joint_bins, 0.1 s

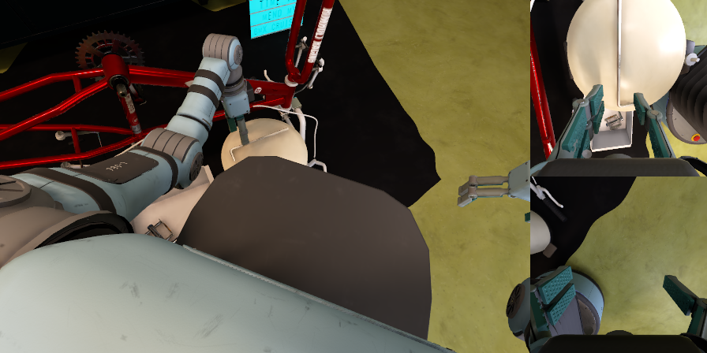R joints 31 24 83 22 -114 -3, 429 -354 509, 0 0 -100, 0 -100 0, 120. L joints 37 6 63 12 -104 -47, 458 233 448, -8 -12 -99, -71 -69 14, 45. Torso joints 13. Camera 78 22 1072, 40 15 -90, 35 -94 0

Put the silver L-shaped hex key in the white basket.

128 128 128 128 128 128 255 128 128 126 128 130 127 71 128
